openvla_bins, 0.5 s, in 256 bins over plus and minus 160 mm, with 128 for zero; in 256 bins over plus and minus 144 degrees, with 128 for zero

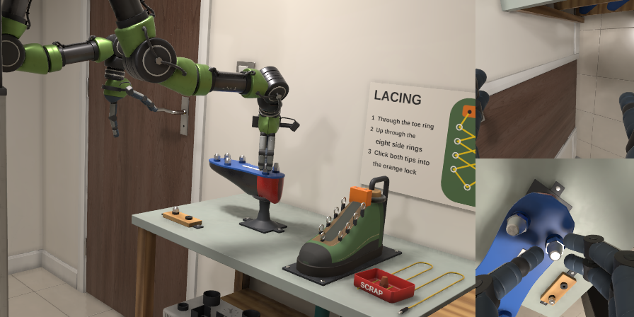R 78 16 1614, -7 98 17, -8 17 -98, 19, tips 0 -19 145, 12 17 146, -12 16 146. L -329 -123 1835, 37 80 48, -71 57 -40, 126, tips 0 75 145, 12 -74 147, -12 -74 147. Base. Camera 1287, 6 -98 -19

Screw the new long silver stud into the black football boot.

127 128 128 131 75 117 45 128 129 128 128 127 128 128 129 129 128 128 128 128 128 128 255 128 128 128 128 128 128 128 128 128 128 128 128
